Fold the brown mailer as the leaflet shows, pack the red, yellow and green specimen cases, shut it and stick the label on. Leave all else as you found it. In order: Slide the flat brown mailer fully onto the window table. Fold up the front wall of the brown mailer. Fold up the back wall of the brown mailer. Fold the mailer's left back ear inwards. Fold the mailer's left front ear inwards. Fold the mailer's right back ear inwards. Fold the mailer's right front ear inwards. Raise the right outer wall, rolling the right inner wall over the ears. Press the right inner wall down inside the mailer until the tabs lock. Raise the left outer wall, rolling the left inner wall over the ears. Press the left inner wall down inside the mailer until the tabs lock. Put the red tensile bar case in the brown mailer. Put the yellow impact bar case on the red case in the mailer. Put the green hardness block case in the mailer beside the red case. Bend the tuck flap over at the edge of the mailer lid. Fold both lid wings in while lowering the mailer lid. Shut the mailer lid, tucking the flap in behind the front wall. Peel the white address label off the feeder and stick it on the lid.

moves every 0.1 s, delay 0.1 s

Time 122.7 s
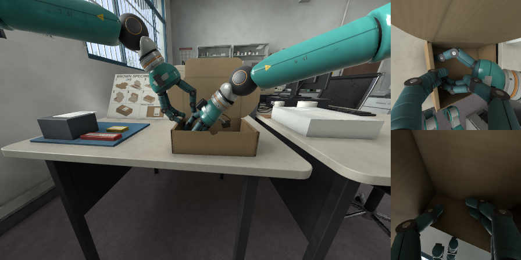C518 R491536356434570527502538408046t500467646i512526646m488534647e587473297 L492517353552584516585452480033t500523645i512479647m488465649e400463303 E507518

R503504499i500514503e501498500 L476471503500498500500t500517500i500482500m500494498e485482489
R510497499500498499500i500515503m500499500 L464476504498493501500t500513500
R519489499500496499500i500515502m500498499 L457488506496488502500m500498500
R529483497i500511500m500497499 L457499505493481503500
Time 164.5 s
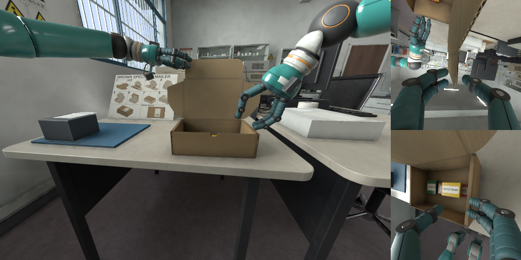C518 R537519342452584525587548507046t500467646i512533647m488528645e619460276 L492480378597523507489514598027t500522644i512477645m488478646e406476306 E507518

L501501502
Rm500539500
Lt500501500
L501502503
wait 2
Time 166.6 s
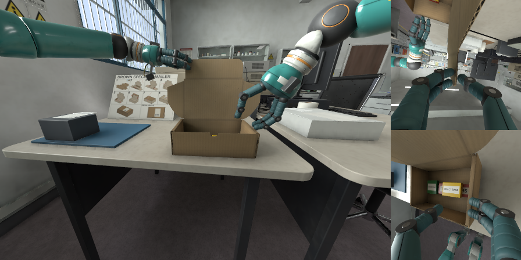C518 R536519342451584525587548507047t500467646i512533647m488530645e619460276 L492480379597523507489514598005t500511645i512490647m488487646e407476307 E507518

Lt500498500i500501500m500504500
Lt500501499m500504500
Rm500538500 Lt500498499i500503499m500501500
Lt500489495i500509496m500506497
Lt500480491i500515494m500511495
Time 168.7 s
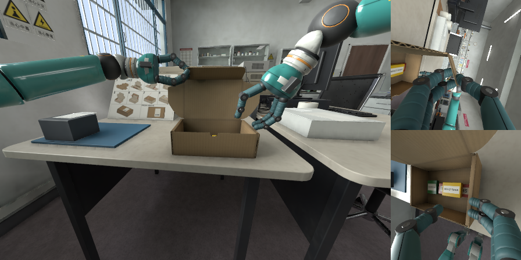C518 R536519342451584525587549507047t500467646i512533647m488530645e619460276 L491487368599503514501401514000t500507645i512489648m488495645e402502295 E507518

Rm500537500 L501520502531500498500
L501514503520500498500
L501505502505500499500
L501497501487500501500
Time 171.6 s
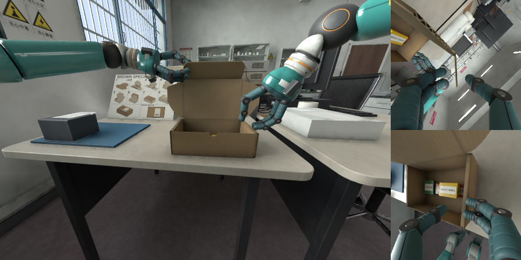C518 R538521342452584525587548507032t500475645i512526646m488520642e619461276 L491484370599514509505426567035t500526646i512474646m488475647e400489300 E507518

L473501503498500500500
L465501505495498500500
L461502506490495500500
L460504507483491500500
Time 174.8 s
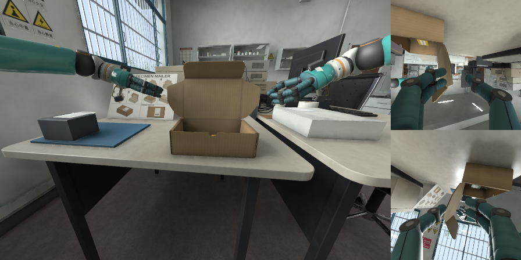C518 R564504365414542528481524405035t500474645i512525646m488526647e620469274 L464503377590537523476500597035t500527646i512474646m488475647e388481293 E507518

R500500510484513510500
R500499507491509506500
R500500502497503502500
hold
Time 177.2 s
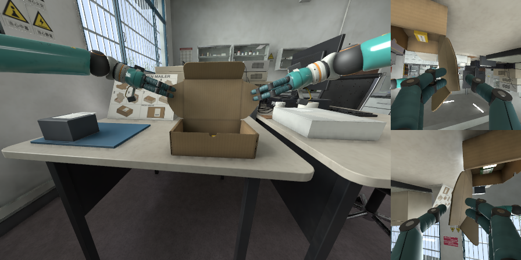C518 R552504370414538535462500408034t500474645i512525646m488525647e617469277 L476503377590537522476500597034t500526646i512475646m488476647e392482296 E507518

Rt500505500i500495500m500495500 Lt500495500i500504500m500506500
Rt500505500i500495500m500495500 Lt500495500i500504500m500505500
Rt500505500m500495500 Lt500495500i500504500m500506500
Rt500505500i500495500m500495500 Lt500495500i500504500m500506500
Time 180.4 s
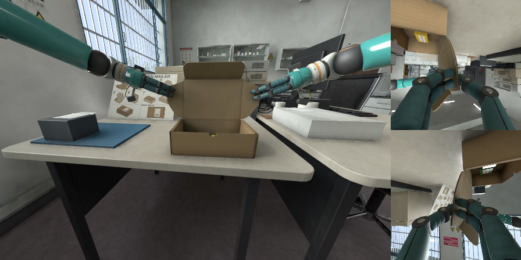C518 R552503370414538535462500408000t500492645i512508646m488507646e617469277 L476503376590537521477500597000t500507645i512490646m488491646e396455300 E507518

R492497482500520500500 L504497481500480500500
R490497483500522500500 L506498481500478500500
R486496486500522500500 L510498484499478500500
R480495488501520501500 L516499484499479500500
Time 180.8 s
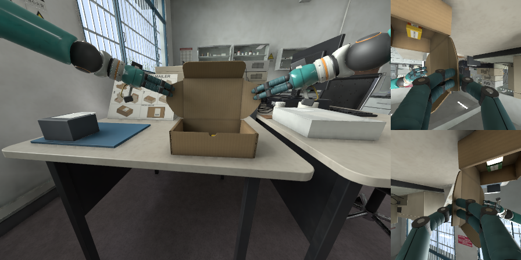C518 R551503365428538557438500422000t500491645i512507646m488507646e626461266 L476502371581537546451500587000t500508645i512491646m488491646e386451291 E507518

R476494489501519502500e485459510 L521499484500481500500e497521501
R473496493501520501500e476464520 L526500487500481500500e508524512
R472498498500521499500e469472528 L530500491500480500500e520523522
R480499500500514499500t500511495i500488494m500494497e477484521 L522501495500486500500t500490496i500511495
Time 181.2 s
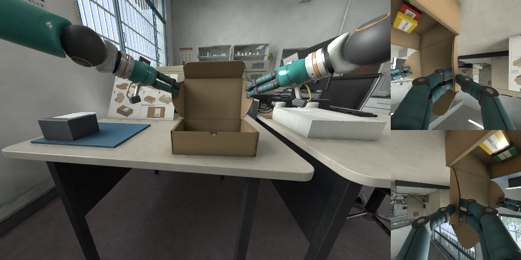C518 R542501361448537577417499445000t500492644i512509647m488506646e621445269 L483501365562538568426500568000t500506644i512490646m488493646e385458291 E507518

R490500499e488493510 L511502498
R494502492t500510496i500485493e497499502 L504505493t500492497i500515493
R493504485500498499500e502500498 L502508486
R493508482499498499500e503503498 L501511482499501500500
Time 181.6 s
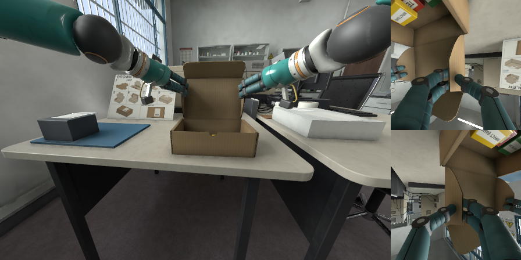C518 R539502359460537584410499457000t500492644i512511648m488507646e615441274 L488501363553538576418499557000t500506644i512488647m488493646e388462295 E507518

R493510482 L501513482498501500500
R493511483498498499500 L502515482497501501500
R493513483497498499500 L502517483
R493515485497498499500 L502519485497502501500
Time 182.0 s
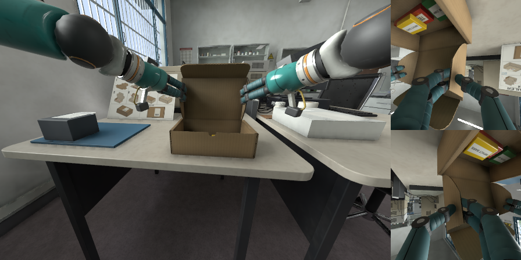C518 R538506351461538584410500457000t500492644i512511648m488506646e617443273 L487505355552539576418499557000t500506644i512488647m488493646e387464293 E507518

R494517487 L502520486
R494519488497497499500i500484491m500495498 L502521488497501501500
R494519490 L503522490497501501500
R494521491497498499500 L503523491
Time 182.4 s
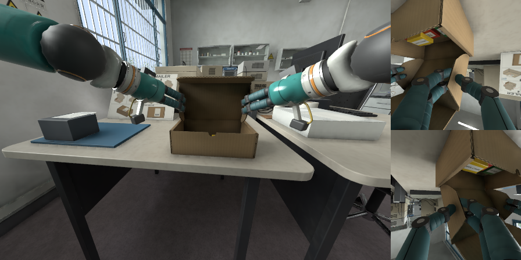C518 R538512345461541582410500457000t500492644i512511648m488506645e618446273 L486512349552541575418499557000t500506644i512488647m488493646e386467292 E507518

R494520493e495507508 L503522493498501501500
R495514496498498499500e494503507 L503515496
Re498500503
hold
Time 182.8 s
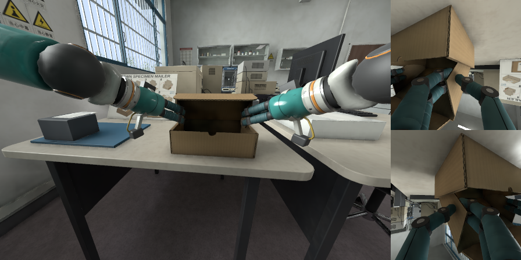C518 R537519342461543582410500457000t500492644i512512648m488506645e617449275 L486519346551543575418499557000t500506644i512488647m488493646e386472292 E507518

Rt500509497i500482491m500496499
Rt500507498i500485493m500497499 Lt500492498i500516492
Rt500503499i500494497m500499499
Rt500499500i500501500m500501500
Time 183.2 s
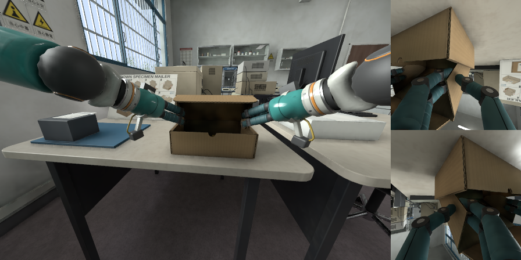C518 R537520342461543582410500457000t500492644i512512648m488506646e617450275 L486520346551543574418499557000t500507645i512488647m488494646e386472292 E507518

Rt500498500i500502500m500502500
Rt500497500i500503500m500504500
Rt500497500i500504499m500505500
R498501501t500488500i500511498m500513500
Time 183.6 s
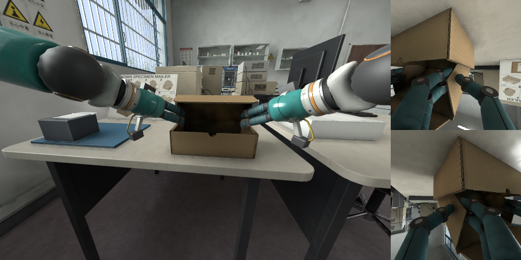C518 R537520342461543581410500456005t500489644i512514648m488507645e617450275 L486520346551543574418499557000t500507645i512488647m488494646e386472292 E507518

Rt500476500i500516498m500520501
Rt500465499i500522499m500527501
Rt500466498i500518500m500522501
Rt500486500
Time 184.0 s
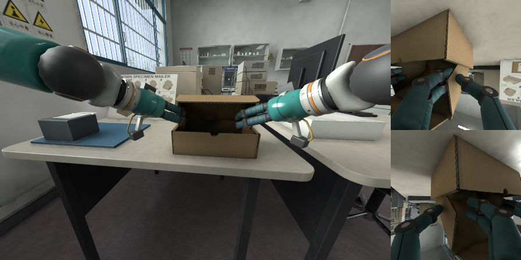C518 R536520342460544581410500456043t500467645i512529647m488526646e616450276 L486520346551543574418499557000t500507645i512489647m488493646e386472292 E507518

Rt500501501m500507500
Rt500508502
hold
hold
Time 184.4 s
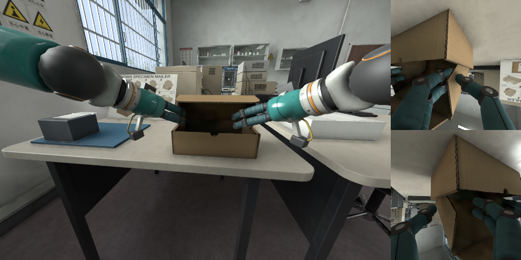C518 R536520342460544581410500456067t500456645i512540647m488540647e616450276 L486520346551543574418499557000t500507645i512489647m488493646e386472292 E507518

Re506508497
R500501500t500501500e511519492 Le501501501
Re513524490
Re512523490
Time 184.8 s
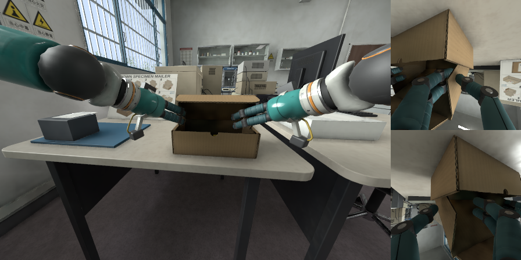C518 R536520342460544580410500456065t500458646i512540647m488540647e619454274 L486520346551543574418499557000t500507645i512489647m488493646e386472293 E507518

Re509524491
Re509522491
Re507523491
Re507524490
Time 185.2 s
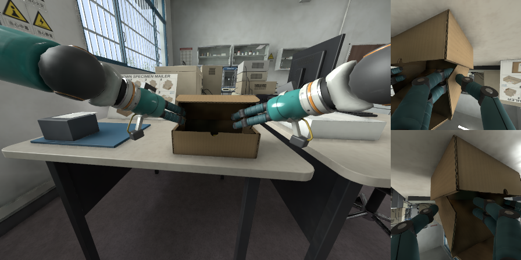C518 R536520342460544580410500456065t500458646i512540647m488540647e623463270 L487520346551543574418499557000t500507645i512489647m488493646e386472293 E507518

Re506525490
Re504525491
Re503526491
R499500501e502526491
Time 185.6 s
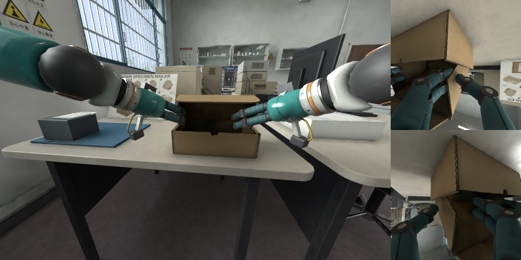C518 R536520342460544580410500456065t500458646i512540647m488540647e626474266 L487520346551543574418499557000t500507645i512489647m488493646e386472293 E507518

R499501500500499499500e500527491
Re499528490
Re497530490
R500500501e496530490
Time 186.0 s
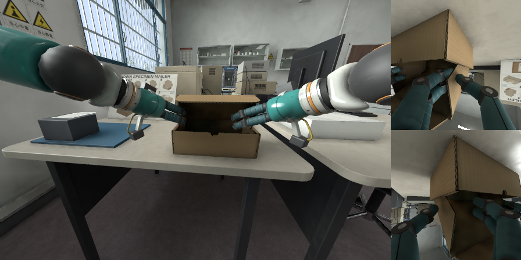C518 R536520342460544580411500455065t500458646i512540647m488540647e626486262 L487520346551543574418499557000t500507645i512489647m488493646e386472293 E507518

Re494531490
Re492533489
Re490534488
R499500500e487535488
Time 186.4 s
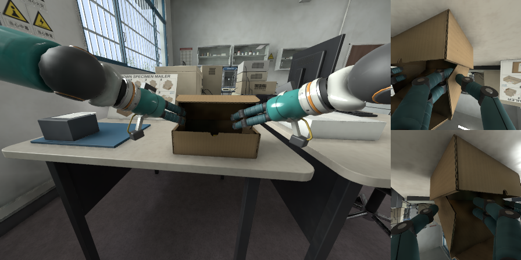C518 R536520342460544580411500455065t500458646i512540647m488540647e624500257 L487520346551543574418499557000t500507645i512489647m488493646e386472293 E507518

Re484535489
Re481536488
R500500498e481533487
R501499488502500501500e492521482
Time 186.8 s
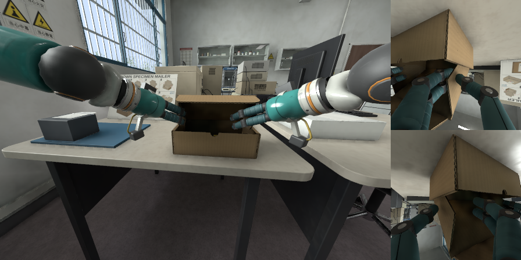C518 R536520342460544580411500455065t500458646i512540647m488540647e617515252 L487520346551543574418499557000t500507645i512489647m488493646e386472293 E507518

R503497477504498502500e506508476
R507496471504494502500 L502502500499501500500
R512495471503490501500
R521494477498487499500e538455475
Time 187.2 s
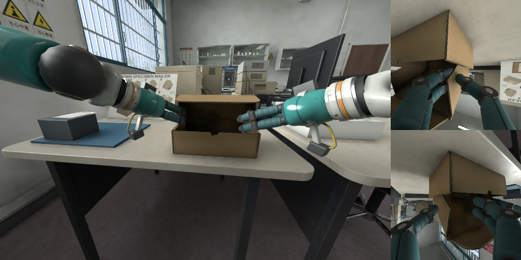C518 R538519332454540579414500450065t500458646i512540647m488540647e619519242 L487520346551544574418499557000t500507645i512489647m488493646e386472293 E507518

R529493483494485496500e543430483
R529487491493484493500e536417495
R518475500494483488500e520425512
R507464507494483485500e505444526
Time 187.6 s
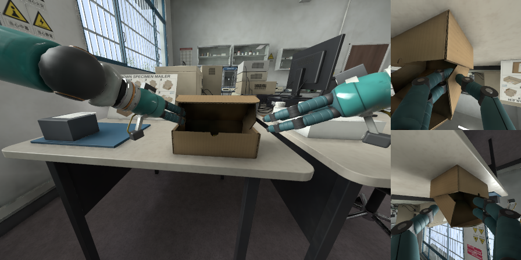C518 R549514325441549564427503431065t500458646i512540647m488540647e636492234 L487520346551544574418499557000t500507645i512489647m488493646e386472293 E507518

R495461510494482482500e492476541
R484461512494481479500e478502560
R470468513494483478500e462512576
R458476514495486477500e450500581 L502501501
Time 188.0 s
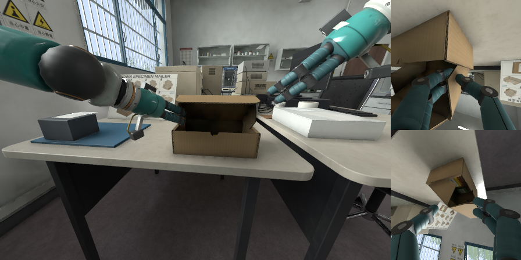C518 R547499328442568546448513415065t500458646i512540647m488540647e633479252 L487520346551544574418499557000t500507645i512489647m488493646e386472293 E507518

R450483514497489477500
R448487514498491477500
R448488514499492478500e435464554
R448490514499492479500e432463543
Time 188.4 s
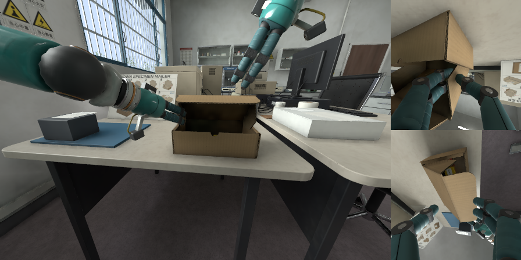C518 R523491334465589531474523406065t500458646i512540647m488540647e608474284 L487520346551544574418499557000t500507645i512489647m488493646e386472293 E507518

R457498512499493482500
R469510510499495487500
R484519508500497493500
R495523505
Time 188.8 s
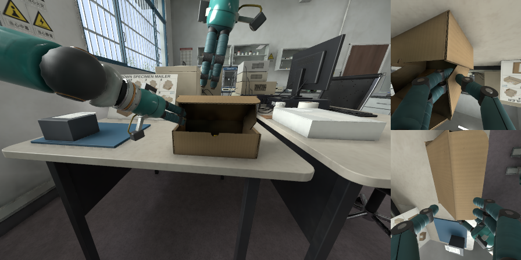C518 R507493339485595527489525404065t500458646i512540647m488540647e583463298 L487520346552544574418500557000t500507645i512489647m488493646e387472293 E507518

R500518503
R501508501 Li500515492m500507497
hold
hold
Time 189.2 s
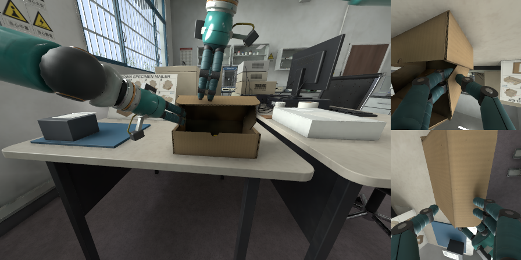C518 R506499340486595527490526404065t500458646i512540647m488540647e582467299 L487520346552544574418500557000t500507645i512489647m488493646e386472293 E507518

Lt500493497i500514493
Lt500497499i500506497m500503499
Lt500501500i500499500m500499500
Lt500502500i500498500m500498500
Lt500503500i500497500m500497500
Lt500504500i500496500m500496500
Lt500511500i500491500m500490500
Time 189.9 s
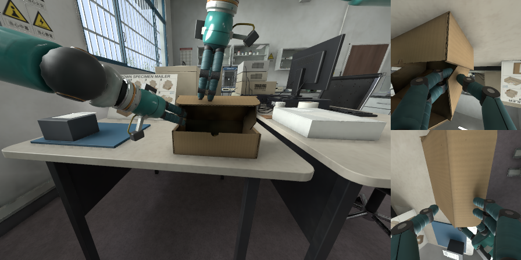C518 R506499340485595527490526404065t500458646i512540647m488540647e582467299 L487520346552544573418500558004t500510645i512486647m488490646e386472293 E507518

Lt500520499i500487499m500485500
Lt500515500i500491500
Lt500508500
Li500498500
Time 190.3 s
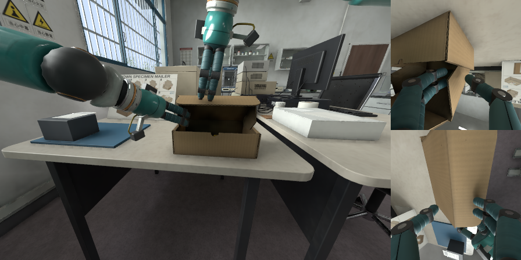C518 R506499340485595527490526404065t500458646i512540647m488540647e582467299 L487520346552544573418500558034t500527645i512475647m488477646e387472293 E507518

R500500500
Lt500499500
L497499492501503499500
L493498482502506498500
L487496475503509497500
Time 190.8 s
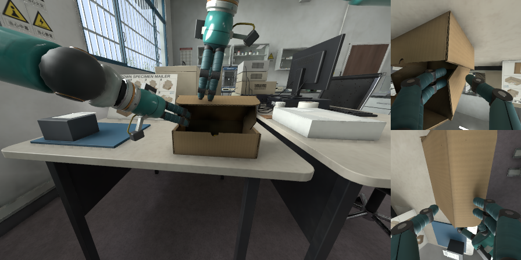C518 R506499340485595527490526404065t500458646i512540647m488540647e582467298 L487520345553543573419500559035t500527645i512474647m488475646e385472291 E507518

L482495472503512497500
L471494480500516501500
L458494493496519506500
L460495511496519508500
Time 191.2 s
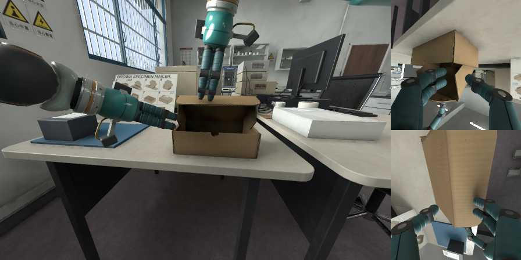C518 R506499340485595527490526404065t500458646i512540647m488540647e582467299 L479518334566541563432499573035t500526645i512474647m488475646e374465278 E507518

L475498528500517506500
L487501539503515505500
L491505546504514506500
L494506552506514507500
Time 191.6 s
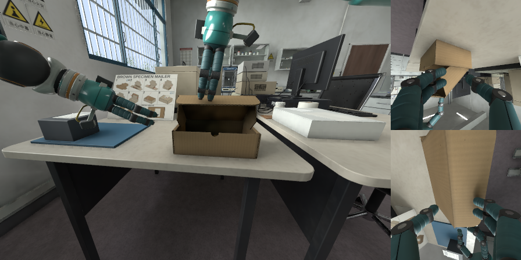C518 R506499340485595527490526404065t500458646i512541647m488540647e582467299 L466518343576549544453494588035t500526645i512474647m488475646e374452275 E507518

L499508554506512507500
L504509554506510506500
L509509553507508505500
L511509553507505504500
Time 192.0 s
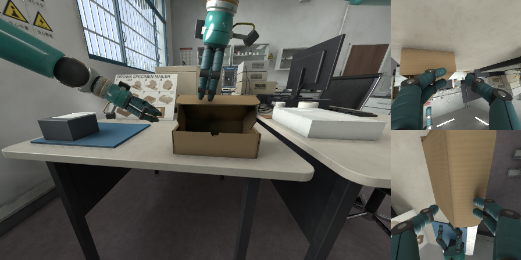C518 R506499340485595527490526404065t500458646i512541647m488540647e582467299 L465521366578553533472483594035t500526645i512474647m488475646e386454291 E507518

L512509552507504504500
L512509550507504505500
L520509542506504504500
L531510533505503503500
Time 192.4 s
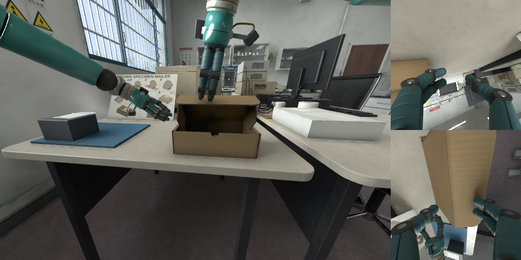C518 R506499340485595527490526404065t500458646i512541647m488540647e582467299 L471526388578555531482472594035t500526645i512474647m488475646e404464305 E507518

L542512520
L549511507
L548510498501499500500
Ri500500499 L543508493
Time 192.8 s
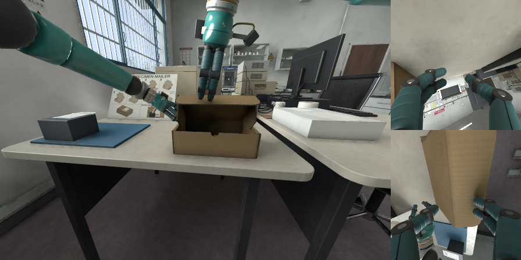C518 R506499340485595527490526404065t500458646i512541647m488540647e582467299 L488531397577556531486468594035t500526645i512474647m488475646e423472312 E507518

L533506488
L523504483
R501508499 L512501487
R504519498 L505500494
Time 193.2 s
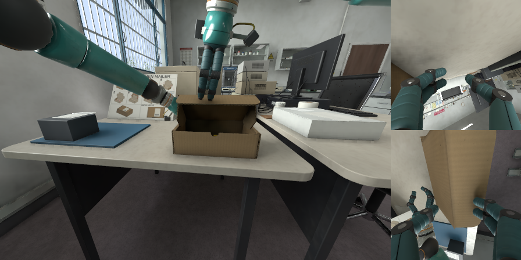C518 R506499340485595527490526404065t500458646i512540646m488540647e582467299 L502534394577555531486467593035t500526645i512474647m488475646e427472313 E507518

R505525501i500500501
R504525507
R503522514i500500501
R503518519i500500501
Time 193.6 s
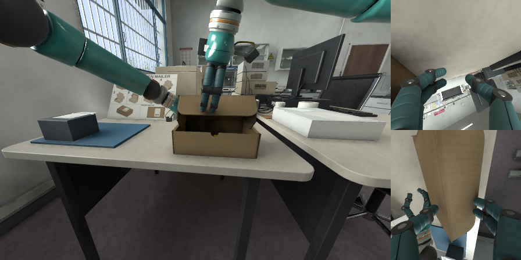C518 R508508341485595527490526404065t500458646i512541646m488540647e584472298 L505534391577555532486467593035t500526645i512474647m488475646e426471313 E507518

R502515515498500500500
R501515506494500501500i500498501
R500514501492500501500
R500514499493500501500i500499500
